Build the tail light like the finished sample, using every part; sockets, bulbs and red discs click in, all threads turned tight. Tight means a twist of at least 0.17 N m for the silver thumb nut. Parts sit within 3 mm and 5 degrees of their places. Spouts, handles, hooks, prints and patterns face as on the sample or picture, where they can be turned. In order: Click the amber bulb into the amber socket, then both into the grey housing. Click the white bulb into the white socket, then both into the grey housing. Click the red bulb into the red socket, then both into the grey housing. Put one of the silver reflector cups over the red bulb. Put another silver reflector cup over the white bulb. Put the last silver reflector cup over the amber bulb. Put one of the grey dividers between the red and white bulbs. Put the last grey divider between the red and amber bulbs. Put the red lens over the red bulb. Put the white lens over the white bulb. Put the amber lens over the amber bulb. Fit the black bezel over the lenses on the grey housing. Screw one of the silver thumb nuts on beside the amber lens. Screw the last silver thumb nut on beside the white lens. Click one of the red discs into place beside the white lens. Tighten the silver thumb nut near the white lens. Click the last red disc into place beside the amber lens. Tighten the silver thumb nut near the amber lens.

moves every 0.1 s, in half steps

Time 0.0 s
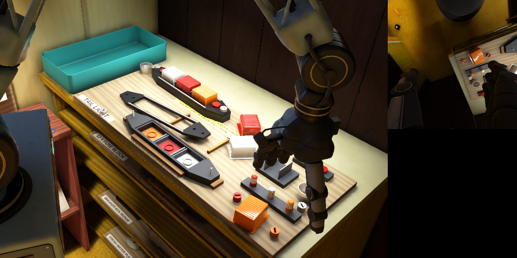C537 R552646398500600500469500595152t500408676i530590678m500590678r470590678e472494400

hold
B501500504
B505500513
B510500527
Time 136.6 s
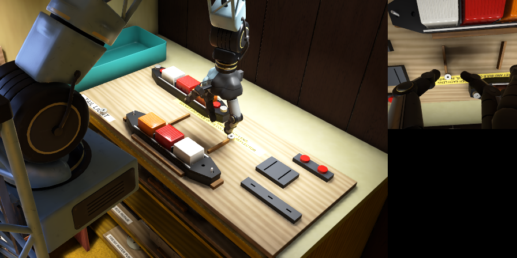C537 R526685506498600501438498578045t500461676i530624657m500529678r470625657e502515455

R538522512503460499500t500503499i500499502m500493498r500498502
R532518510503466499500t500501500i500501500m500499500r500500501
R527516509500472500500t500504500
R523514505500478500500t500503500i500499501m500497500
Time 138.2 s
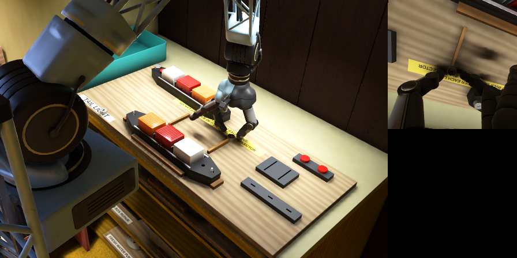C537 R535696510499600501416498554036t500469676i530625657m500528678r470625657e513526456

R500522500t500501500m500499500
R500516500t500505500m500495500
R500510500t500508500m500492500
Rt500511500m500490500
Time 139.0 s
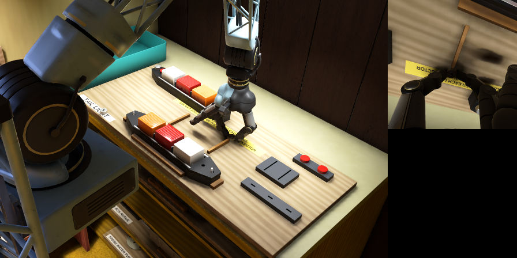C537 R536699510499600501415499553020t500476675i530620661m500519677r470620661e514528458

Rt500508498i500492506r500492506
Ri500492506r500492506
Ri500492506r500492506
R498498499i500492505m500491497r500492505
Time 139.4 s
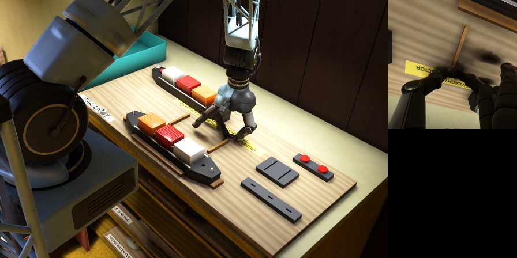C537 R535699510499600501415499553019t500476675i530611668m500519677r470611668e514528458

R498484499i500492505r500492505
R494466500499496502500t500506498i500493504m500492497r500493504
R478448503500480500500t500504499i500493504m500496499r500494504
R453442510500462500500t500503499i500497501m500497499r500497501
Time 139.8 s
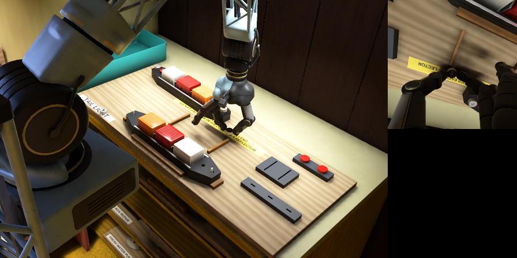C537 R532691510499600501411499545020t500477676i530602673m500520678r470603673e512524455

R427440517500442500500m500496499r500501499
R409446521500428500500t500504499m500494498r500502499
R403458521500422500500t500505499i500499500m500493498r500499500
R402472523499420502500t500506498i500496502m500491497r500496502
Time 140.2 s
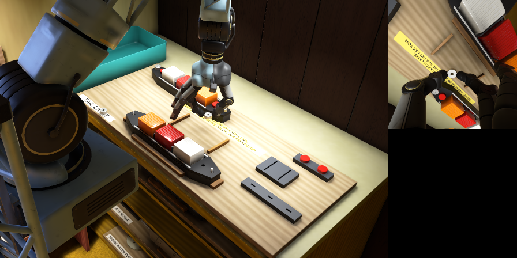C537 R514681515499600501400499495020t500477676i530601673m500520678r470602673e505515452

R402484523499420502500i500495503m500490497
R405492522499420502500t500507497i500495503m500489496r500495503
R405494522500420500500r500495502
R403496521500420500500t500508498
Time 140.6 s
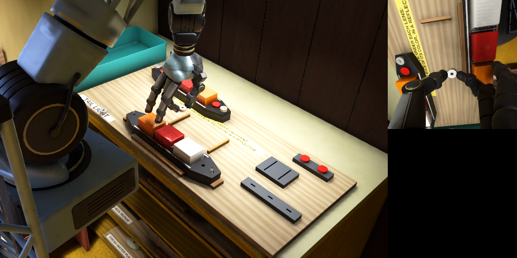C537 R494679519499600500420499441019t500477675i530596676m500519678r470596676e502514453

R401496521500422500500i500498500r500497501
R400496523499422502500
R397496526499424502500
R398496524501428503500
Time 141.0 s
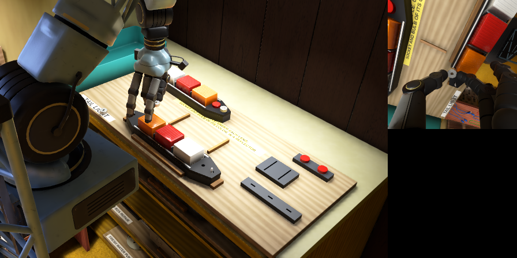C537 R476678523499600499458499409019t500477676i530594676m500519678r470595676e500516459

R405496520502440501500
R424496515500454500500
R448498513500470500500
R470500507499484502500
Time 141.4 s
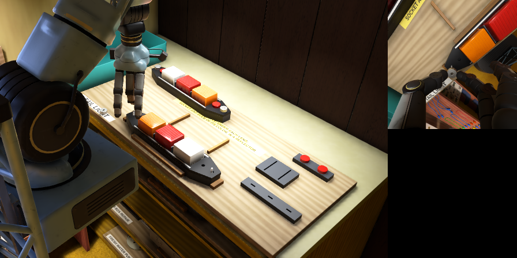C537 R459678527500600499492499400019t500477676i530594676m500519678r470595676e496518464

R487500502t500506498m500491497
Rt500504498i500502500m500494498r500502499
R500500500502500501500t500503499i500507498m500496499r500506497
Ri500508496r500509496
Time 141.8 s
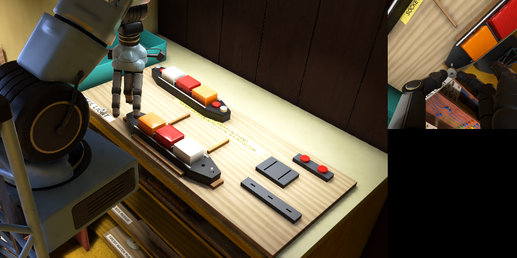C537 R457678527499600499495499400020t500477676i530599675m500520678r470598675e496518465

Ri500508496r500509496
Rm500495498r500506497
R498508499502500494500i500504498r500503498
R494518500505500491500e457490522
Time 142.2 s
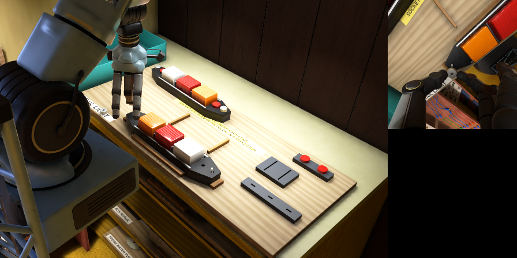C537 R457679527501600500495500400020t500477676i530605671m500520678r470605671e495518466

R492528499m500494498r500501499e464500528
R498534499t500505499i500499500m500493498r500499500
R503536499t500504499i500498501m500494499r500498501
R500532500t500503499i500499500m500495499r500500501
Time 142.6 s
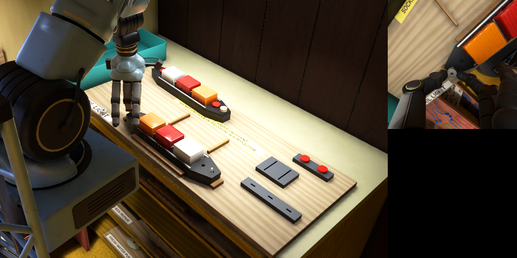C537 R457686527503600501495502400020t500477676i530604671m500520678r470605671e490520471

R497526501i500501499r500501500
R500520500i500502499r500501499
R501514498t500504499m500495498r500501499
R500508500m500495498
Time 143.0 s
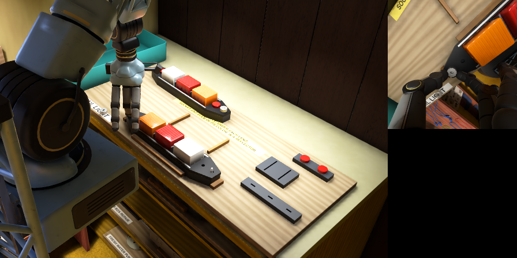C537 R456689527503600502495502400017t500478675i530606670m500518678r470606671e489522474

Rt500504499i500499501m500493497r500499501
R503504499i500497502m500493498r500497502
hold
Ri500499500r500499500
R503504499498506499500i500501499r500502499
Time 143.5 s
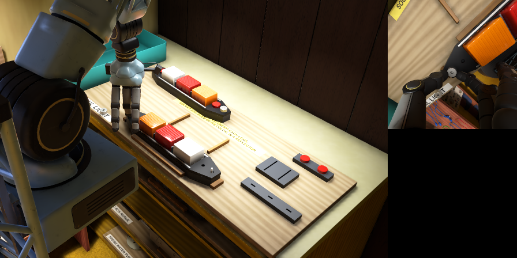C537 R456690527503600502495502400016t500479675i530604672m500518677r470604672e489522474

R502502501498524499500i500503498r500503498
R502502501500548500500r500503498
R502502501500576500500i500502499
R501502503500598500500
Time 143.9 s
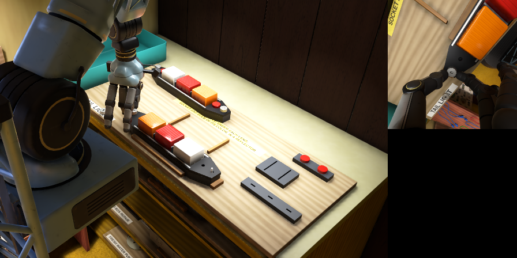C537 R456690527503600501464502407016t500478675i530606670m500518677r470607670e485521475

R501502503499608502500
R502502501499610502500
R503502499499612502500
R502502501498612499500
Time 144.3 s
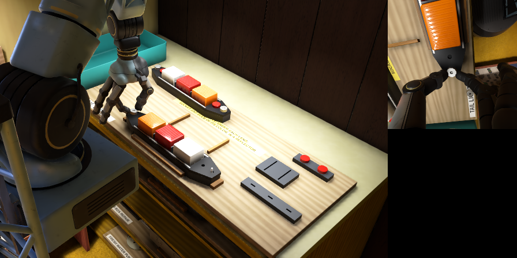C537 R457689528502600498409501459016t500478675i530607670m500518677r470607670e476518478

R502502501498610499500
R502502501499610502500
R503502499499610502500
R503502499500610500500
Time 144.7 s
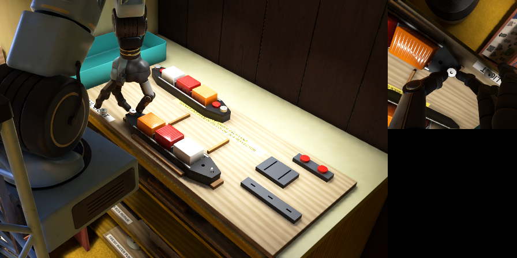C537 R458689528500600497407501536016t500478675i530607670m500517677r470607670e468517479

R501502498500610500500
R499502497499610502500
R501502498501610503500
R501504498502610501500
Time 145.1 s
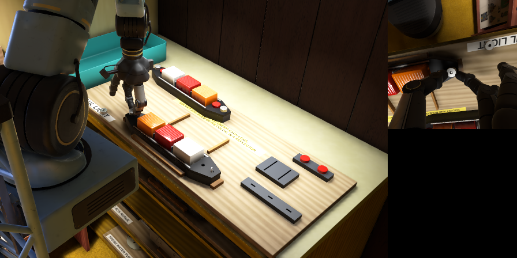C537 R458690528497600498460501591016t500478675i530607670m500517677r470607670e461515480

R499504497500610500500
R498502499500608500500
R498504499502608501500
R496504499502610501500
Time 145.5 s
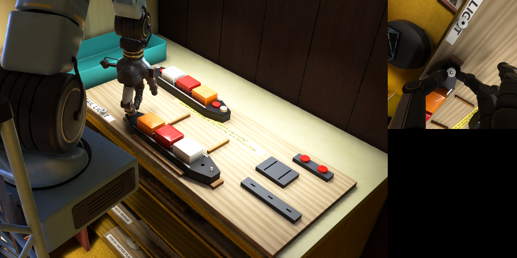C537 R458690527497600500535501594016t500478675i530607670m500517677r470607670e452514481

R496504499502610501500
R498504499502610501500
R496504501502610501500
R496504501500606500500t500504499m500497499e436508509
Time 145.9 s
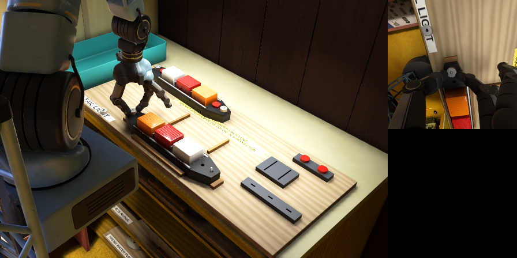C537 R458690526497600503591501541016t500478675i530607670m500517677r470607670e443514482

R497504503500586500500t500501500m500499500
R497504503500562500500t500499500m500500499
R499502502500532500500m500500499
R499502502501512498500t500498500
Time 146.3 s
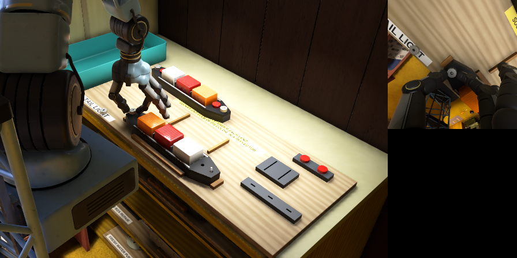C537 R458690526498600503600502497019t500477675i530607670m500519678r470607670e435515483

R499502502t500498500m500501500
Rt500496500m500503500
R500500500500494500500t500495500m500504500
R499500504496476499500
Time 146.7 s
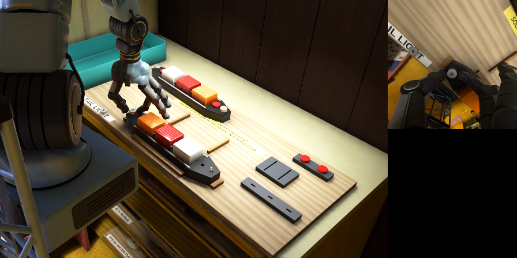C537 R458690527499600503600501496025t500473675i530607670m500522677r470607670e434515483

R498498506494452498500t500498500i500507495m500503500r500507495
R499498504494424498500t500501500i500512492r500512492
R499498502499404497500i500513491m500502501r500512492
R503500499501396498500t500501501i500510492r500510493
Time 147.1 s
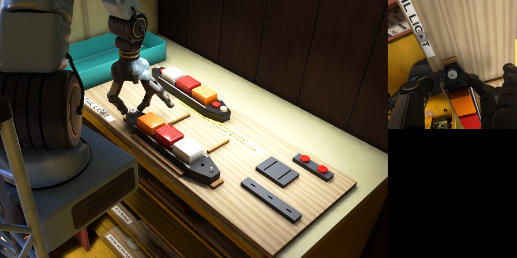C537 R457690528500600500590500544029t500472675i530618663m500525677r470618663e437515483

R501500498500394500500i500506495r500506495
R500500500500394500500
R500500500500394500500i500502498r500502498
R500500500498394499500i500501499
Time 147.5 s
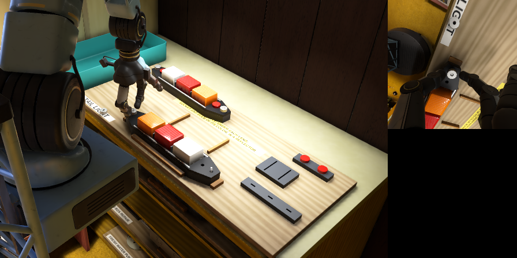C537 R457690528500600501542499591030t500472676i530624658m500526678r470623658e447514481

R500500500498394499500
R500500500500394500500
R501500498500396500500
R501500498500396500500
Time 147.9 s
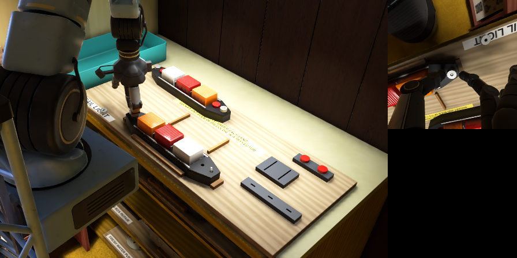C537 R457690527500600501458500591030t500473676i530625657m500526678r470624657e457514480

R500500500500394500500
R500500500500394500500e547506492
R503500499500394500500
R501500498498394499500
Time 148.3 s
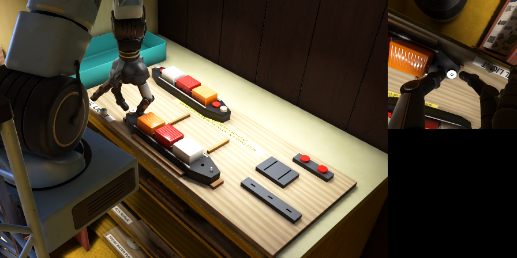C537 R457690527500600501406500535030t500473676i530625657m500526678r470624657e467516478

R501500498498396499500
R500500500500396500500
R500502500500394500500t500503500m500498500
R501502498500394500500t500506500m500494500
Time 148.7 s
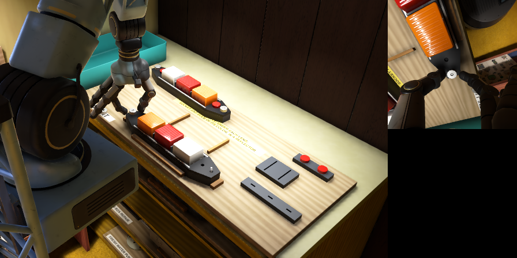C537 R457690527500600500408500460029t500473676i530625657m500526678r470624657e478518476

R500500500500400500500t500506500
R501500498500418500500t500506500m500495500
R500500500500442500500t500501499m500494500
R500500500500470500500t500504498m500495498
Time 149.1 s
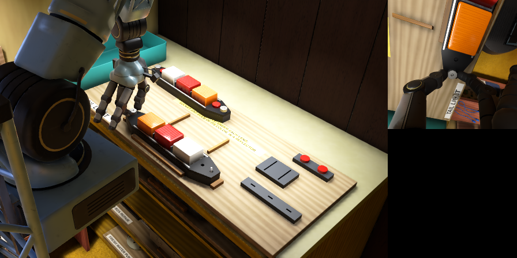C537 R457690527500600500447501415021t500477677i530625657m500521679r470624657e488522474

Rt500507497i500495504m500490496r500495504
Rt500511496i500493506m500485493r500493506
Ri500493506m500484494r500492506
R500500500500504500500i500492506r500492506
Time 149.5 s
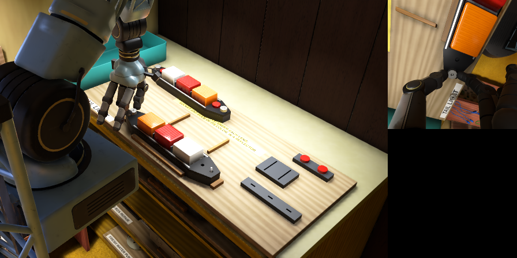C537 R457690527500600501451501413019t500478676i530620661m500520678r470619661e488522474

R500500500499522502500i500492506r500492506
R500500500499548502500i500492506r500492505
R500500500500576500500i500492505r500492505
R498500499500596500500i500492505r500492505
